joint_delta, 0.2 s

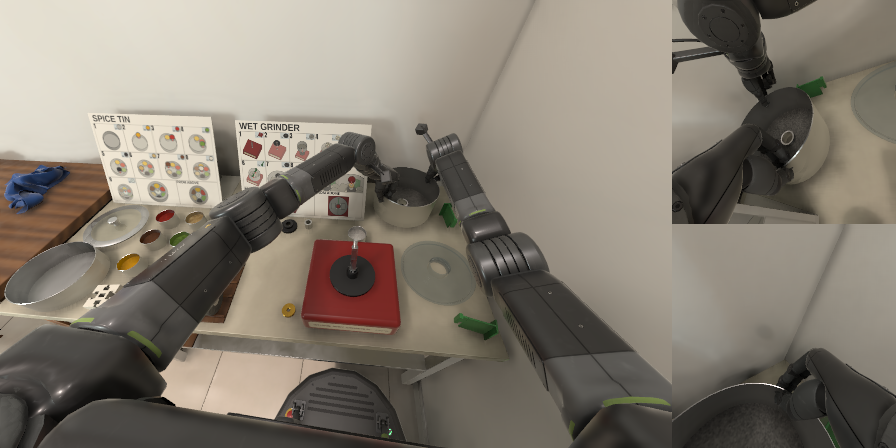R joints 66 7 -27 41 -1 -70 76, 747 -234 92, 27 20 -94, 58 -81 0, 0, tips 15 41 124, 21 52 124, 5 52 125, -9 41 57, -21 40 52. L joints 75 -1 -65 43 70 -58 -18, 633 -74 92, 0 0 -100, -58 81 0, 0, tips 15 -41 124, 22 -53 125, 7 -52 126, -9 -40 58, -21 -40 53. Torso joints 307. Base. Head 7 47. Camera 92 8 575, 65 8 -75, 12 -99 -1

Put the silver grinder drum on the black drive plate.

R502502502511502488497501t505535479i498483491m499481488r499501499l500500500 L506503501509499492508500t506462477i498517492m498520487r500499498l500499499
